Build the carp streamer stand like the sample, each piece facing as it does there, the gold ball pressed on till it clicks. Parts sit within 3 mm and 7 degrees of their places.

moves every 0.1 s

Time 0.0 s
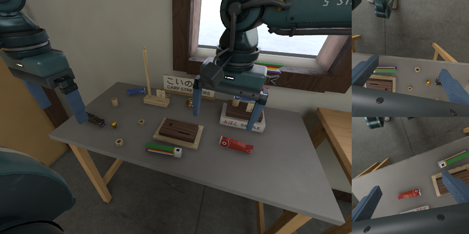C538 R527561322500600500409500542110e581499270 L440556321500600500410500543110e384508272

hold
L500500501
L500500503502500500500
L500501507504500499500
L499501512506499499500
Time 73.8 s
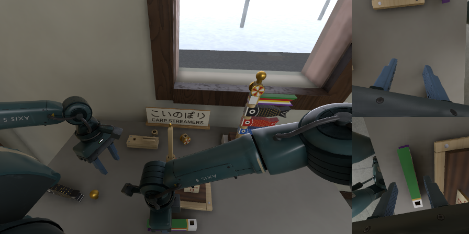C538 R494633295505600500500500600048e556540287 L445618327512599494459499409048e382540289

L436522492511493526500
L436521491511493526500
L436521491510493525500e496496487
L439519491508494525500
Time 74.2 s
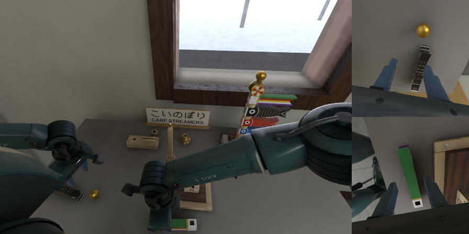C538 R494633295505600500500500600048e556540287 L417627323474596508469500405048e379536281

L445516492507494523500
L458512494506496517500
L474508497504498511500
L488503498501499506500
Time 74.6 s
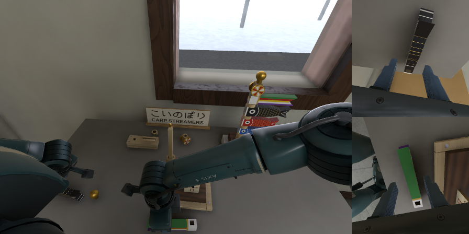C538 R494633295505600500500500600048e556540287 L401632321452587513475500403048e379535281

L497501499
hold
hold
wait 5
L499506500
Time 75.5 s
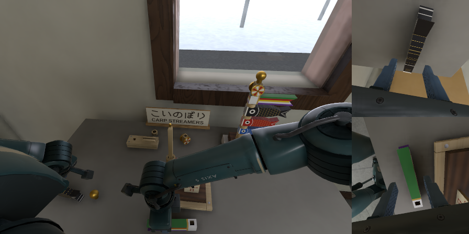C538 R494633295505600500500500600048e556540287 L401632321452587513474500403048e379536282

L498514499
L497521499
L496525499
L496522500
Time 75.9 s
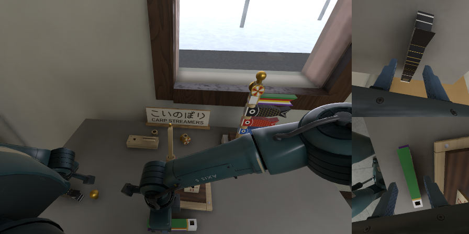C538 R494633295505600500500500600048e556540287 L400640320452587512475500403048e381539286

L497516501
L499508500
L500503500
hold
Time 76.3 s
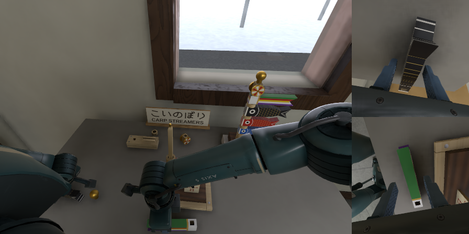C538 R494633295505600500500500600048e556540287 L399645320452587513474500403048e382541289

L500500500500500500460
L500499500500500500460
L500499500500500500460
L500500500500500500465
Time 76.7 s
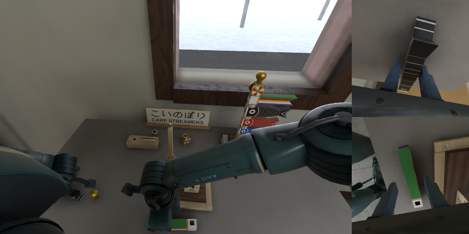C538 R494633295505600500500500600048e556540287 L399645320452587513474500403027e382541289

L500500500
hold
hold
hold
L500492500
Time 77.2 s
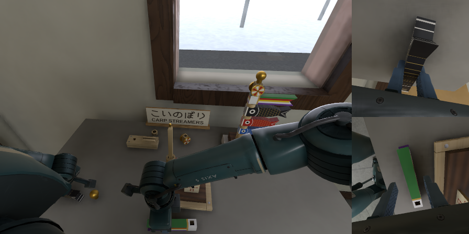C538 R494633295505600500500500600048e556540287 L399644320452587512474500403021e382541289

L501481501
L503469502
L507460505
L515455512500499500500
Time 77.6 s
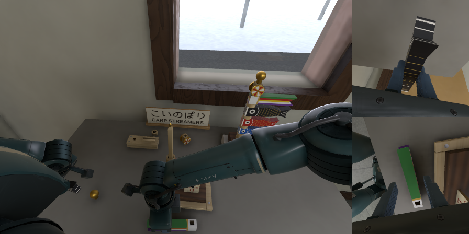C538 R494633295505600500500500600048e556540287 L401630322452587512475500403021e380535282

L523452519500498500500
L528452523500498500500
L531452525500498500500
L531452525500498501500
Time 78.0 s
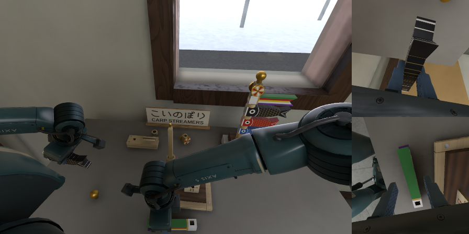C538 R494633295505600500500500600048e556540287 L414608332452587511477500403021e380537285

L531453525500498501500
L532453526500498500500
L531455525e520509537
L523468518500499500500
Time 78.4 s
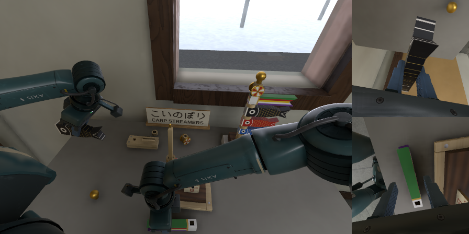C539 R494634295505600500500500600048e556541287 L427589343451587510480500402021e387542298

L514481511500499500500
L510487508
L509487507
L509486507500499500500
